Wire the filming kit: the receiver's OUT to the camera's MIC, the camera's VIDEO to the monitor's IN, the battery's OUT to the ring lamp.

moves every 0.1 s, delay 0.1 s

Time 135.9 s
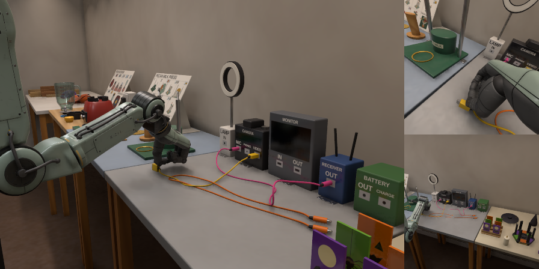C512 R466584511477594525574500568000t523549627i526564629m508552588r486548578e400553416

R500499501t499496500i499506500m500500501r500500501
R503496503t499489502i498514503m500500502r500500502
R506494505500502500500t499488502i498513503m500500502
R510497508500503500500
R513503510500504500500
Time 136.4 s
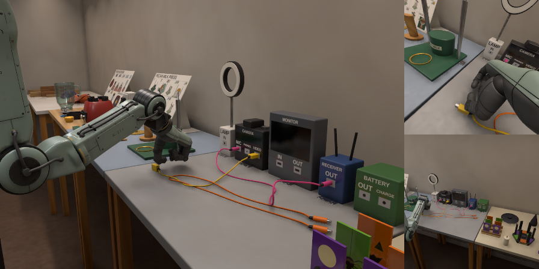C512 R468582513477594525575500566007t522538628i524577631m508552589r486548579e402553418

R510508507i500501500
R504510502t500500501
R498505497
R493500494501500499500i500499500
R490496492503500496500i500498500
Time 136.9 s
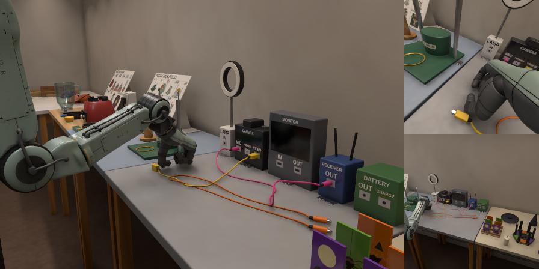C512 R469585513479594527577499564008t522538629i524578631m508552589r486548579e402553418

R489494491505500494500
R487494490508500491500
R486496488510500488500
R485498487508500490500
R485499487505500495500
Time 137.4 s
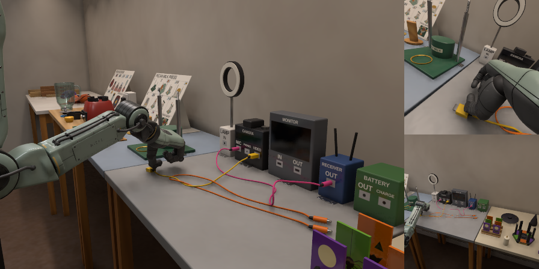C512 R463582508494592539575479563008t522538629i524576631m508552589r486548579e388552404

R486501489500500501500t500501500
R488503491496500506500
R492502493493500508500
R495502495493500508500
R497501498496500505500
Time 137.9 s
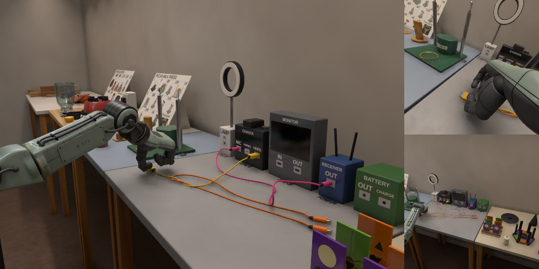C512 R457583503486593533576489564007t522539629i524576631m508552589r486548579e386552402

R499500499
hold
hold
hold
hold
R499502499495501505500
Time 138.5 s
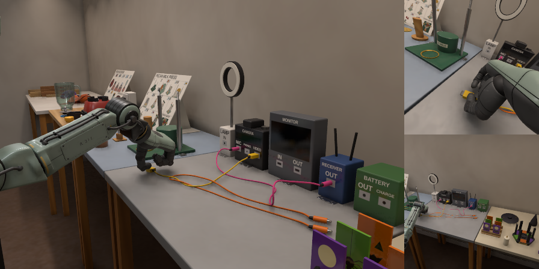C512 R457583503484594532577491564007t522539629i524576631m508552589r486548579e386552403

R498503498491502510500
R498502499489502512500
R498503499489502511500t500499500
R498503498493502504500
R498503498498502498500t500500499
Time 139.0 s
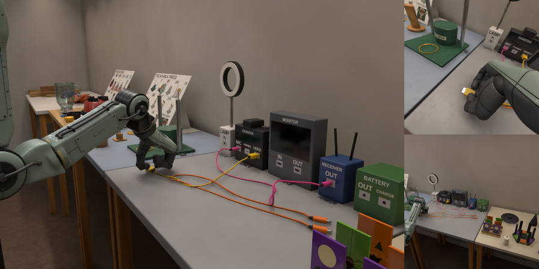C512 R455585502470594518579514560007t522538629i524576631m508552589r486548579e394553410

R498504498502501494500t500501500i500496500
R499505499504500492500t500498500
R500505500504500492500i501496500
R500506501504500494500t500502500i501498498
Rm500500498r500500499
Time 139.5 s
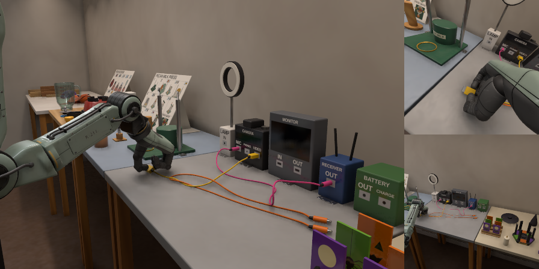C512 R455585501481596522580502559006t523537627i524573631m508552589r486548579e389552404

Rt499503501i500498498r500500498
R501505501m500500498
Rm500500498r500500498
Ri500497499
hold
Rt499502501
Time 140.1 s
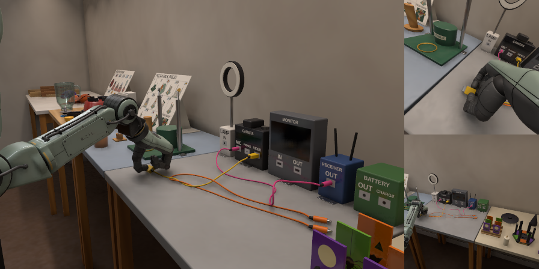C512 R455585501482596523580501559006t523538626i524573630m508552586r486548577e389552404

R500503500t500501500i500499499
R499501499t500499500i500501500
hold
Rt500498500i500501500
hold
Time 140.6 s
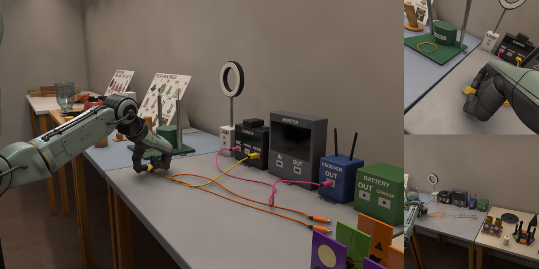C512 R455586501482596523580501559008t523537626i524575630m508552586r486548577e388552403

R500500500
Ri500501500m500500501r500500501
R500499500500500499500t500500501i500502500m500500502r500500502
R500500500t499500502m500500502r500500502
R500500500m500500502r500500502
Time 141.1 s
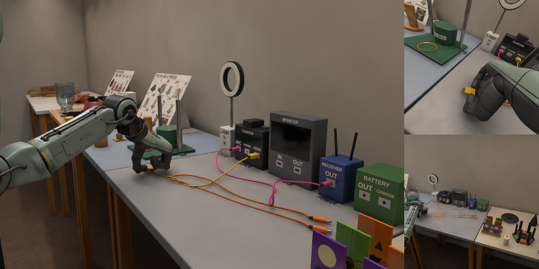C512 R455586501483596523580500559009t523536628i524576630m508552588r486548578e388552403

hold
R500500500500499501500m500500501
R500501500498499503500
R501502500496498506500
R501502500494498507500
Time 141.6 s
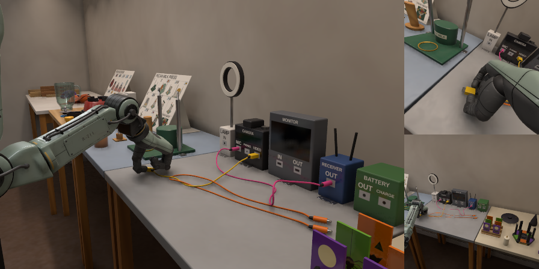C512 R455586501478595520579506561009t522536628i524577630m508552589r486548579e390552406

R501501500494498507500
hold
hold
hold
R500500500t500501500i500499500
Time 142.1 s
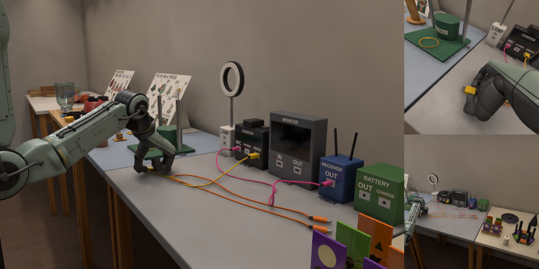C512 R454586500472595515577514562009t522536628i524577630m508552589r486548579e393553409

Rt500504500i500496500
Rt500504500
Rt500499500i499500500
Rt500500499i500499499
Rt501503498i501496498m500500497r500500497
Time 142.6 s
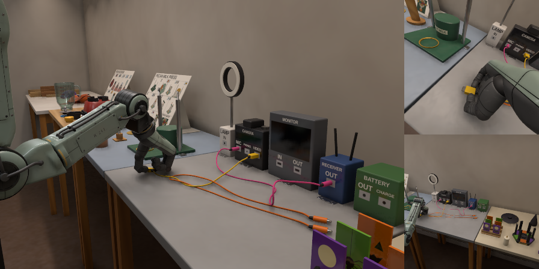C512 R455586500472595515577514562007t522537628i524575630m508552589r486548579e393553409

Rt501505498i501495498m500500496r500500496
Rm500500496
Rt500505498i500495498m500500496r500500497
Ri501495498m500500496r500500497
Rm500500496r500500497
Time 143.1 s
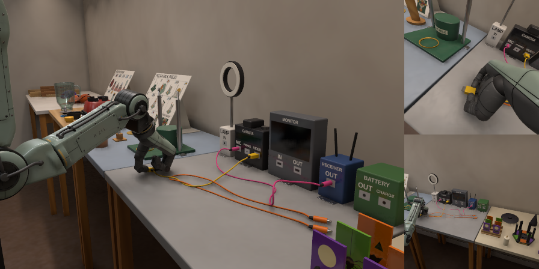C512 R455586500472595515577514562006t522538628i524574630m508552583r487548574e393553409

Rm500500496r500501497
hold
Rt501507497i501493497m500501497r500501497
R500499500t502516493i503485493m500501499r500501498
R500497500t503525487i504477486r500501499
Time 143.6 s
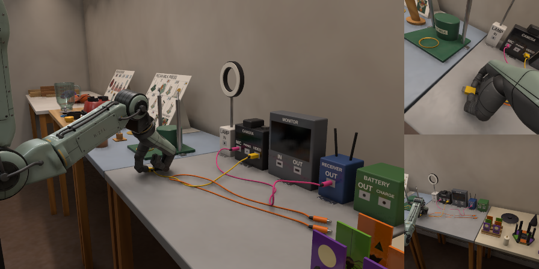C512 R455586500472595515577514562006t522539628i525574630m508553578r486550569e393553409

R500494500t503526486i504476485m500500499r500501499
R501491500t503527485i503475484r500501499
R503485499m500501498
R507480497500501500500t504526485i504474484r500501499
R514477493500510500500
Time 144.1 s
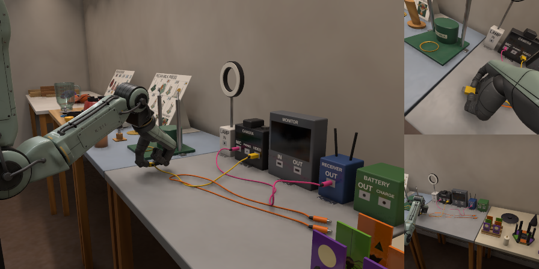C512 R456580500472595515578513561005t522540628i525574631m508554576r486551568e395553411

R521477490501520500500
R529480487502527499500
R535486485502531498500
R539493483502531497500
R541499482501530497500
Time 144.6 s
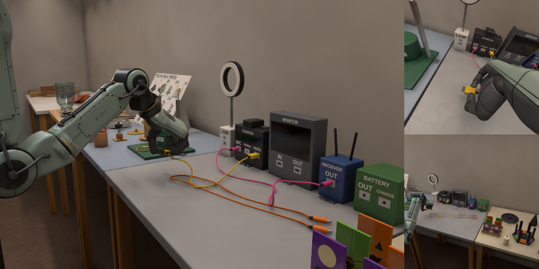C512 R475570492487594531599510512006t522539629i524574631m508554576r486552568e397553413

R542502482501530498500
R542502482501530497500
R543502482500530497500
R543502482500530497500
R543502483500529496500
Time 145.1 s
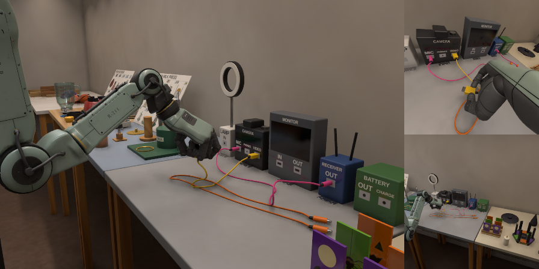C512 R497571483507594534592507462006t522539629i524574631m508554576r486552568e404552420

R542503483499529496500
R542505484499530497500
R541507484499530497500
R535510486498526497500
R529512489498522498500
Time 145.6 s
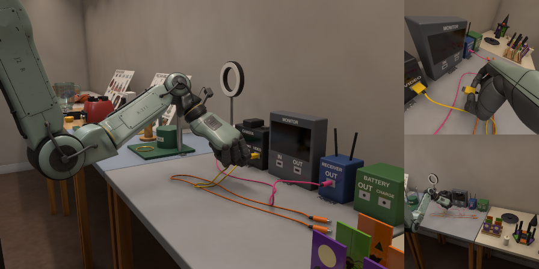C512 R522575473530593522557502418006t522539629i524574631m508554576r486552568e419549431

R520510492498516498500
R512507495499510499500
R505504498500505499500
R502501499
hold
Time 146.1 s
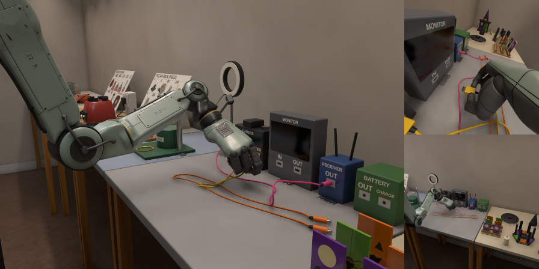C512 R527578471534593517545500411006t522539629i524574631m508554576r486552568e424547435

hold
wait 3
R504500503500501499500
R510500506500501498500
R517500511501502496500
R523500514502503494500
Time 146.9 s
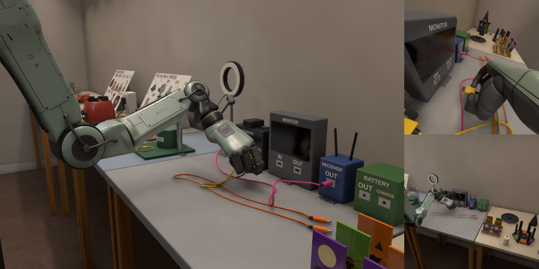C512 R530578473536592517544499410006t522539629i524574631m508554576r486552568e427545437

R525500515502503493500
R524500514502503493500
R519500512
R515500509500500498500t505526484i505474482
R511500506
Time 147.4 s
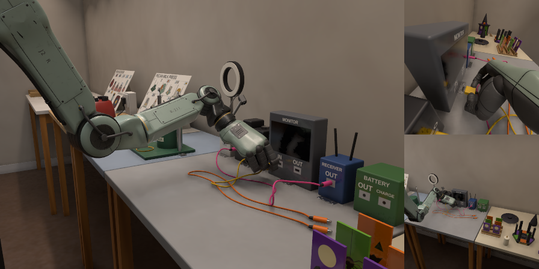C512 R543578481546587517540497408006t522539629i524574631m508554576r486552568e435541444

R508499504
R505499503
R504499502
R503499502
hold
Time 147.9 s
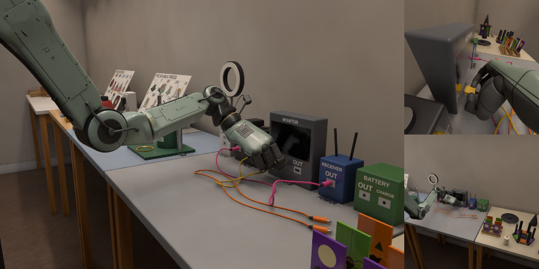C512 R545578481546587517540497408005t522540629i525574631m508554576r486552568e437540445

hold
hold
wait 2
R504499504501505501500
R506499506502509501500
R507499507502507501500
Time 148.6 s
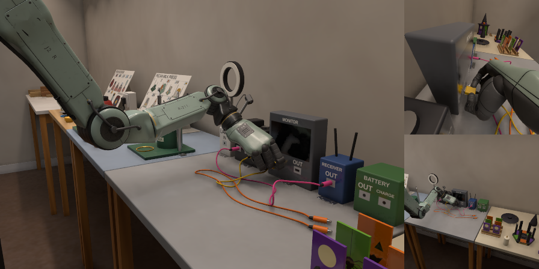C512 R546578482547587515533499406005t521540628i525574631m508554576r486552568e439537448

R508500506501504501500
R508499505501503501500
R508498506502503501500t508526486i505474482
R508499505t506525486i505474483
hold
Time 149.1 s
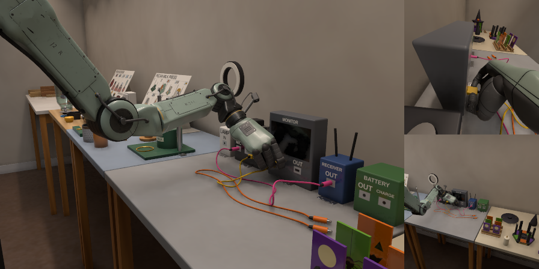C512 R547578483546588514527501404004t518541627i524575631m508554576r486552568e443535450

hold
hold
hold
R505499503500499500500
R503499502499498500500
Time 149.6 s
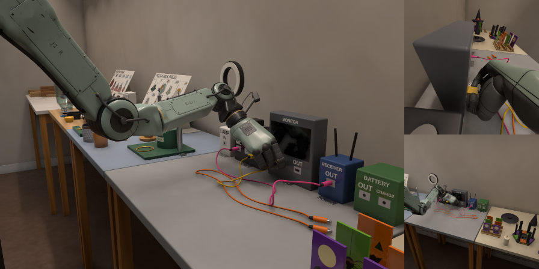C512 R548578483546588515528501404004t518541627i524574631m508554576r486552568e442535450

R502499501499498499500
R501499501499498499500t506519490i504479488
R501499501t502507497i502492497
Rt499500500i499500500
Rt498499500i498501500
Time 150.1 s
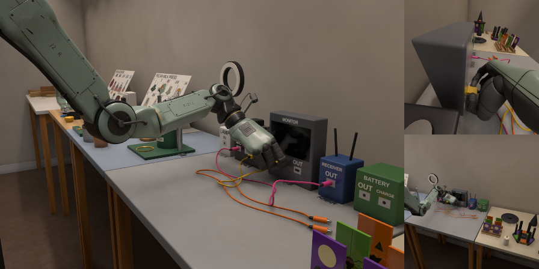C512 R547578483547587515530500405005t518540627i525575632m508554576r486552568e441536449

R501500501t500499500i499501500
Rt500499500
Rt500497500i499502499
Rt500496500i499503499
Rt500497500
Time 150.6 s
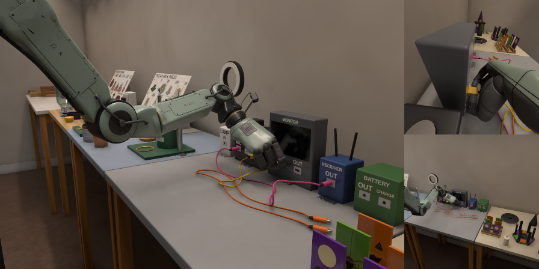C512 R548578483546587515530500405011t517536627i523579631m508554576r486552568e441536449

Rt502499501m500499504r500499503
Rt503499501i500499500m500498508r500499506
Rt503499501m500498509r500499506
Rt503499501m500500507r500499506
Rm500500505r500498505
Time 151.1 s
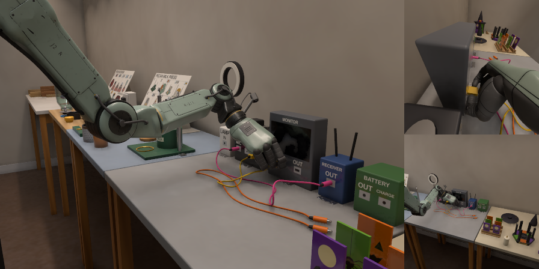C512 R548578483546587515530500405011t521535629i523578631m508552585r486550575e441536449

Rm500500504r500498505
Rt501498500i500501500
R497497499t501496500i500504500
R493494497t500502500i500498500
R487491492t500504499i500495498
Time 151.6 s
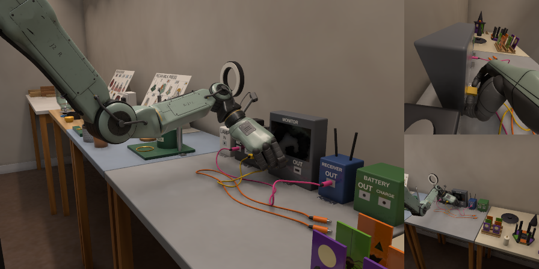C512 R545576482546587515530500405013t522534629i523579631m508552589r487548580e440537449

R482488486t501513496i502487495m500500497r500501497
R482486477t500501500i500499500m500501500r500501500
R485487467500501500500t500502499i500497499m500501500r500500499
R493491457499509504500t499496502i499505502m500500502r500499502
R501495450498517508500
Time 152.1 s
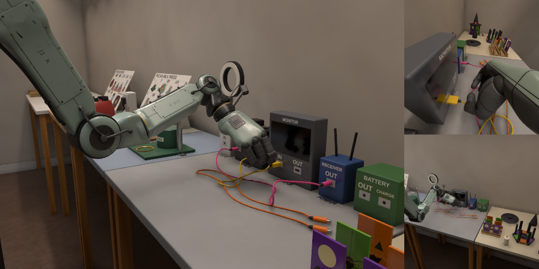C512 R538570468545588512525500403005t522539628i524573629m508553589r487548579e433542440

R508498446498519510500r500500501
R510501443498517509500t500499500
R511501441499516508500
R510502441500516508500
R510505443500516508500
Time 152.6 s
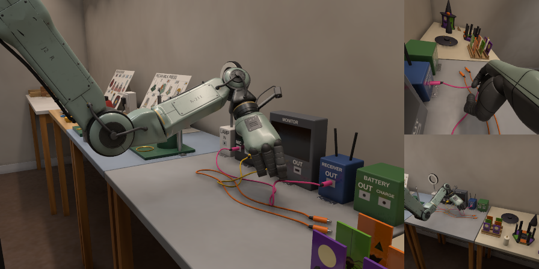C512 R542570436532595499493501400008t522537628i523576630m508552590r487548580e445538435

R510509446500515508500
R509511453500514507500
R506512461501512505500
R504512473501508504500
R503509484500505503500
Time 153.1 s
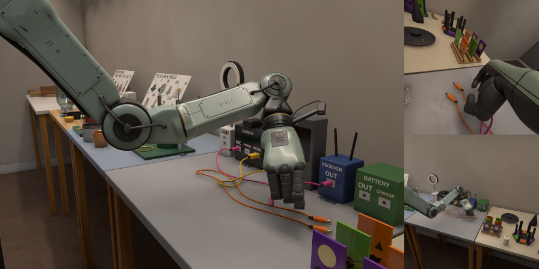C512 R545577412519598495470501405008t522537628i523576630m508552590r487548580e456533427

R501505494
R500501499
hold
hold
hold
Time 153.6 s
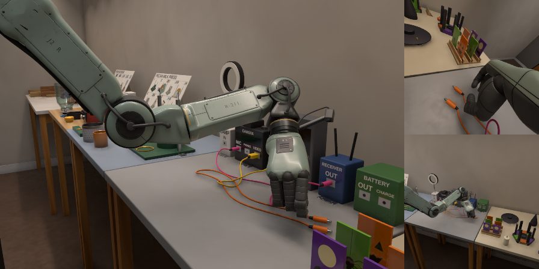C512 R545578410518598494468500405008t522537628i523576630m508552590r487548580e457532427

R503503499502505499500
R507506497503510498500
R511510494505516497500
R512514493507519497500
R510513494505514498500
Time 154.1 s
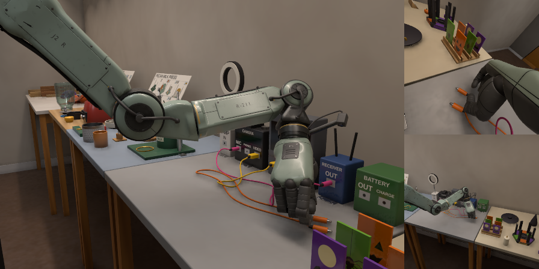C512 R550583408521598497446509416008t522537628i523576630m508552590r487548580e465526425

R506511496502507499500
R501509497
R497506495498500501500
R495503494495500503500
R496502494493500505500
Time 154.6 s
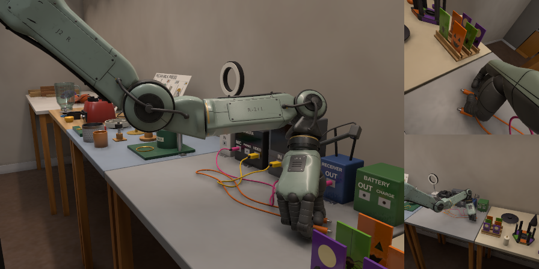C512 R550587406519598494443506418008t522537628i523576630m508552590r487548580e469523424

R497502496
R499501498498500501500t500501500i500499500
Rt500505500i500496500
R500500500
Rt500503500i500495500
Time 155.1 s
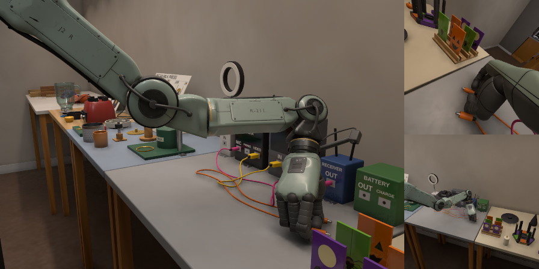C512 R549588404516598489443500418003t522541628i524573630m508552590r487548580e470522425

Ri500497500
Rt500497500i500499500
Rt500500499i500498499m500500499r500500499
Rt501504498i501495498m500499496r500500496
hold
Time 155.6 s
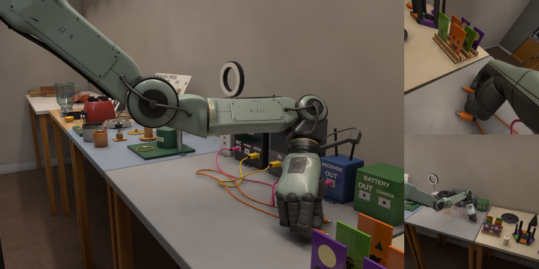C512 R549588404516598489443500418000t522542627i524569630m508552588r487548578e470522425

Rt501504499i501496499m500500496r500500496
Rm500500496r500500497
Rt500504499m500500496r500500497
Ri500496499m500500496r500501497
Rt500504499m500500496r500501497
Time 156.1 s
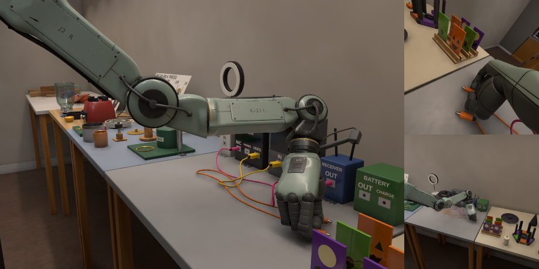C512 R549587404516598489443500418000t522543628i525568630m508552580r487549572e470522425

Rm500500496r500501497
Rt501505499i501496498m500501497r500501497
hold
Rt501507497i501493497m500502499r500501499
R500500500t502515492i503486492m500501501r500500501
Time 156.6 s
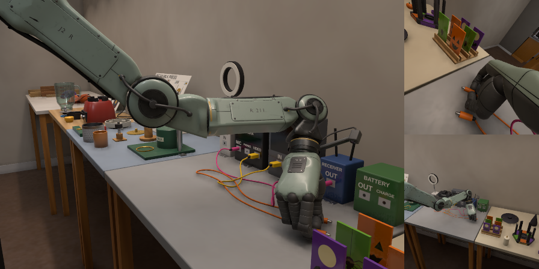C512 R549587404516598489443500418000t522544628i525568630m508554577r486551569e470522425

R500498500t504524486i505478485r500500501
R499495500t504526484i506476483r500501500
R499491500500499500500i506475483m500500499r500501499
R497487500500497500500i506475482r500501498
R494485500500494500500m500500498
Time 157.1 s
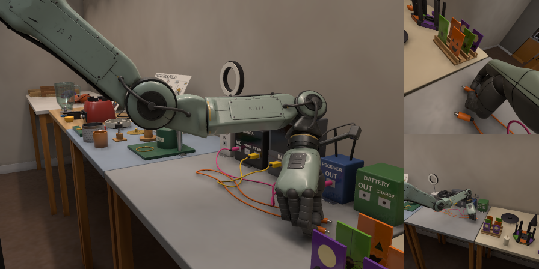C512 R548583404517598490445501416000t523545628i525567631m508554577r486552568e468524425

R489486499500489500500
R486487499500484500500
R484487500500482500500
R482488501499481500500
R479489502499480500500
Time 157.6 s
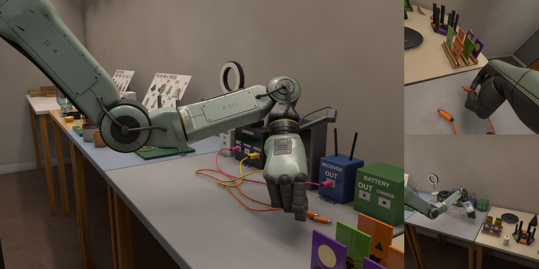C512 R541576405519598495471501404000t523545628i525567631m508554576r486552567e452536423

R475490506499478500500
R471490514500477500500
R468491523500476500500
R466493532499475500500
R466495539500476500500
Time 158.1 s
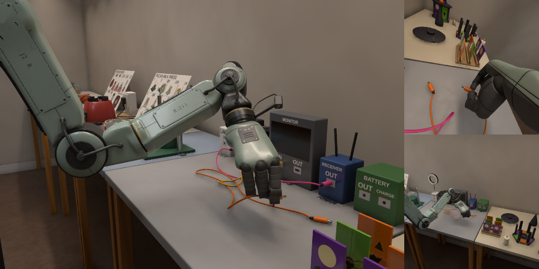C512 R523570417519598504520500402000t523545628i525567631m508554576r486552567e428548422

R468497544500478501500
R470499547500480501500
R473500549501483500500
R475501551501485500500
R477501552501485501500
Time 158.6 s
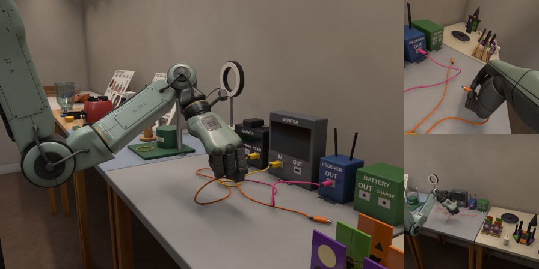C512 R509569441518598509549499413000t523545628i525567631m508554576r486552567e413551422

R479501553501486501500
R481501553501488501500
R482501554501491501500
R484501556501493500500
R487502556501493500500
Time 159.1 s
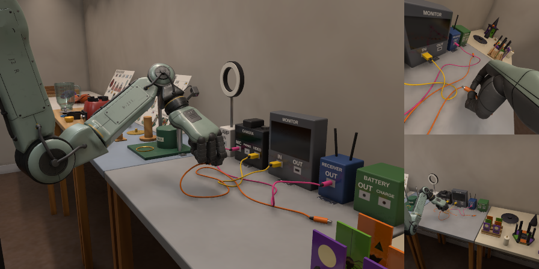C512 R498570473515598512566499425000t523545628i525567631m508554576r486552567e412551428

R489502556501494501500
R491502557502496502500
R493503557503499503500
R496504557504502504500
R498505556505503504500
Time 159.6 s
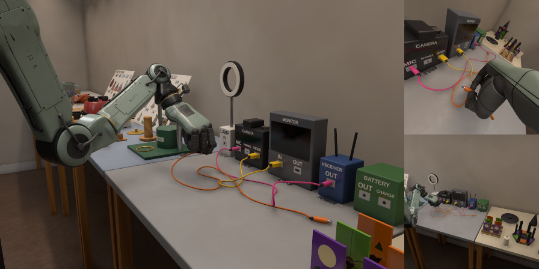C512 R494571501511598515569503427000t523545628i525567631m508554576r486552567e418546445

R498505554506505505500
R497507549507510507500
R497508544509513508500
R497508536509514508500
R497507527508513507500
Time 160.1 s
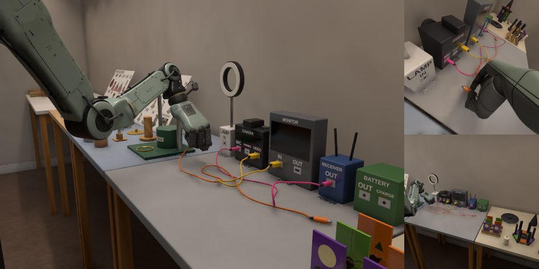C512 R492575527504596527552521417000t523545628i525567631m508554576r486552567e427535464

R498505518507509505500
R499503511505506503500
hold
hold
hold
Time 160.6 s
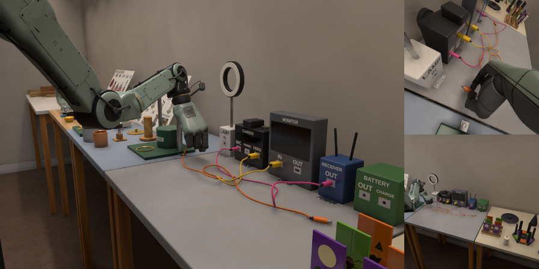C512 R491577533502594533543529414000t523545628i525567631m508554576r486552567e429532467

hold
hold
R500500500
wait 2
R504500503501500501500
R510500506501499501500
R518500510502498501500
